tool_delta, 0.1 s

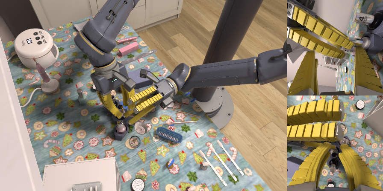R -56 568 332, 25 92 -30, -77 0 -63, 25. L -36 548 304, -78 -2 -63, -18 97 19, 105. Camera 646, 1 83 56, 100 -2 0

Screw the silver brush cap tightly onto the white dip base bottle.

R499495500518500458499 L498509498499500502503
